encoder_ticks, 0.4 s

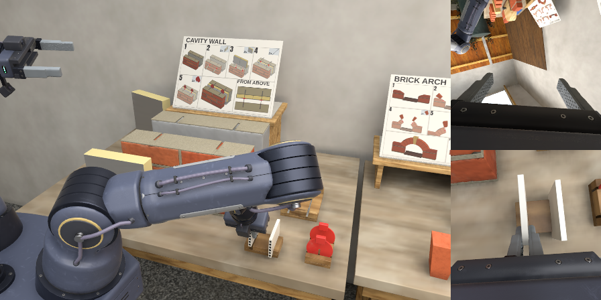R joints 64 61 44 111 -127 32 64, 486 -337 71, 50 4 -87, 7 -100 0, 8. L joints -20 -26 -12 135 73 44 59, 318 69 571, 48 -87 -7, 85 45 27, 110. Torso joints 563. Base. Camera -339 -636 766, 82 37 -44, 41 -91 -2
2772,2739,2550,3310,603,2412,2775,8,1815,1750,1912,3579,2875,2554,2716,110,563,0,0,2048

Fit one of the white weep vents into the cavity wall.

2725,2669,2594,3383,666,2467,2820,0,1815,1750,1912,3579,2875,2554,2716,110,563,0,0,2048
